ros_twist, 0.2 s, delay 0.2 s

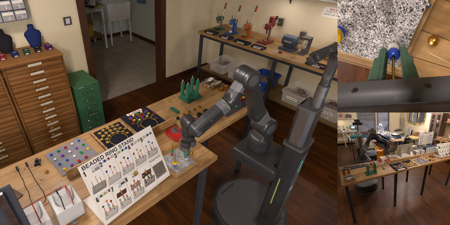R 243 479 61, 0 0 -100, 40 -92 0, 20. Base. Camera -469 1263 1065, 61 -55 -56, -66 -75 1

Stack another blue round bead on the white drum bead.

twist: {linear: {x: -0.002, y: 0.001, z: 0.000}, angular: {x: 0.00, y: 0.00, z: 0.00}}
gripper: {position: 0.035}
cmd_vel: {linear: {x: 0.000, y: 0.000}, angular: {z: 0.00}}
